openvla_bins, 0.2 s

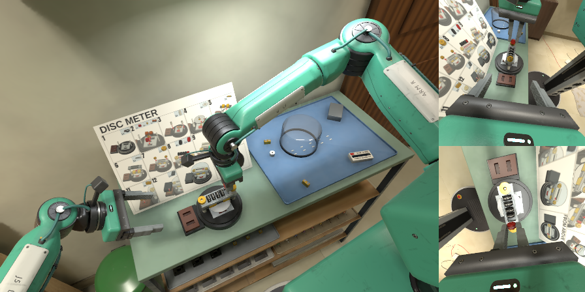R 22 106 745, 7 64 76, -40 -68 61, 19. L -169 165 668, 79 7 61, 41 68 -61, 88. Base. Camera 763, -7 -64 -76

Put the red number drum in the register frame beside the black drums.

128 133 134 129 127 126 32 128 128 128 128 128 128 204 128 128 128
